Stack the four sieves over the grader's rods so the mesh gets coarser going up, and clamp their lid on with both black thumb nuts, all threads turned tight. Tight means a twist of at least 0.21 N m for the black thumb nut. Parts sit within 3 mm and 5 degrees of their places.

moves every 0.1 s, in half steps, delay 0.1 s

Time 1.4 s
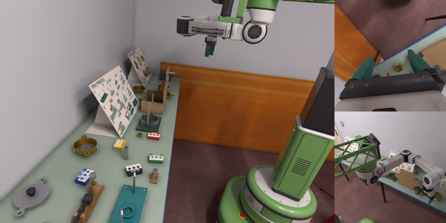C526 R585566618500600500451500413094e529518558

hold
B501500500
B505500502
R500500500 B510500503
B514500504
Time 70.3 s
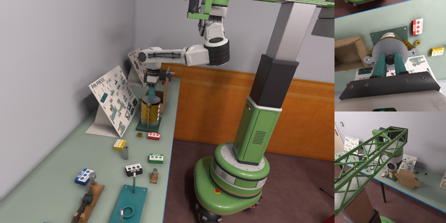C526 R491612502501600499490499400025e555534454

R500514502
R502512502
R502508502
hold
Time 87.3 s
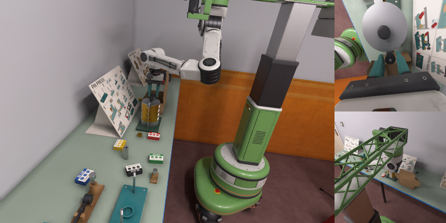C526 R492615518500600500400500499034e553556462

R500500500500392498500e512534520
R500500500500392498500e502508506
R500500500498394500500e500502502
R502500500498394500500e500504502
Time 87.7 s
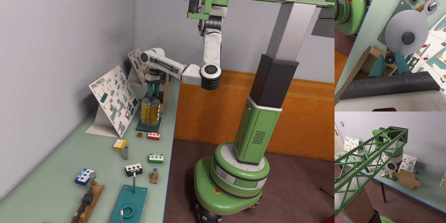C526 R492615518500600500431500427034e556564466

R500500500500392500500e498500500
R500500500500392500500e498498498
R500500500500394500466e500504504
R500498502500408500500e500498500
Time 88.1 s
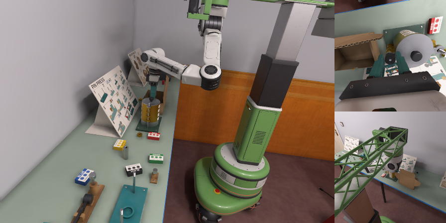C526 R492615518500600500504500400034e556564466

R500498500500428500500
R500500500500458500500e504508504
hold
hold
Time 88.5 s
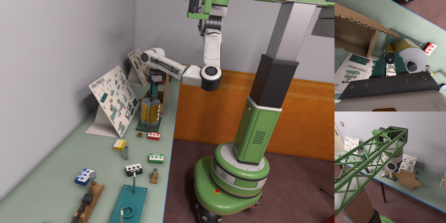C526 R492615518500600500547500412026e557566467

hold
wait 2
R502500500500528500500
R502500500500558500500
R502500500500582500500
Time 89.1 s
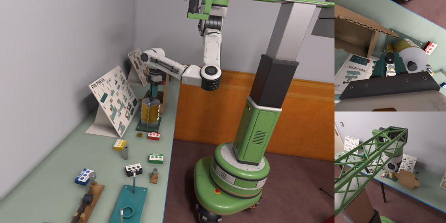C526 R492615518500600500540500408025e556564466

R502500500500598500500
R502500500500604500500
R502500500500606500500
R502500500500606500500
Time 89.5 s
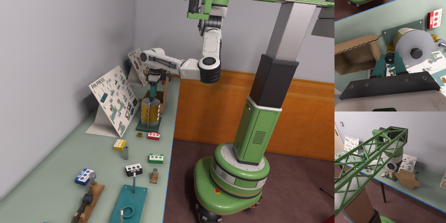C526 R492615518500600500474500404025e552554461

R502500500500606500500
R502500500500604498500
R502500500500604500500
R500500500500606500500
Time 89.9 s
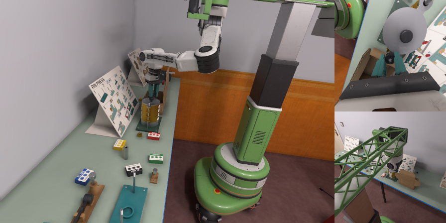C526 R492615518500600500413500450025e546542457

R500500500500606500500
R500500500500604500500
R500500500500604500500
R500498500500604500500e488482500
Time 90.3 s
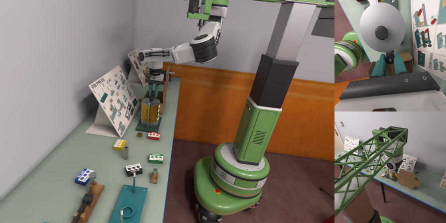C526 R492615518500600500404500526025e541532456

R500498500500604500500e502504500
R500498500500604500500e500500500
R500498500500604500500e498496500
R500498500500604500500e498496500
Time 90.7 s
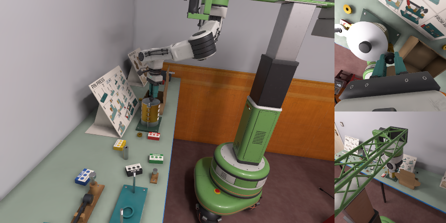C526 R492615518500600500450500586025e539530456

R500498500500602500510e496494500
R500498500500590500509e500500500
R500498500500572500500
R500498500500542500500
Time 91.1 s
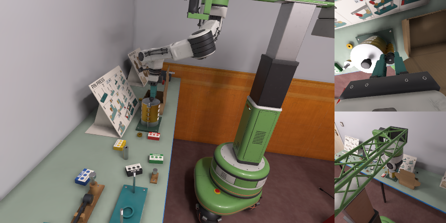C526 R492615518500600500521500598025e539529456

hold
hold
hold
hold
hold
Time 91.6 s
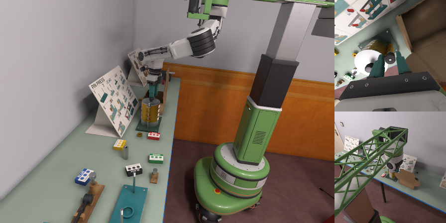C526 R492615518500600500538500592034e538528456

R500500500500472500500
R500500500500442500500
R500500500500418500500
R500500502500402500500
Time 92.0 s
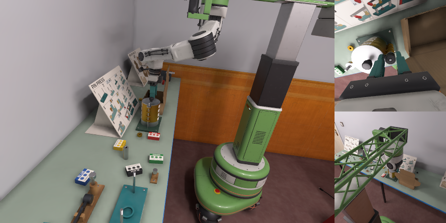C526 R492615518500600500511500599034e539530456

R500500500500396500500e530552506
R500500500500396500500
R502498500498396500500
R500498500498396500500
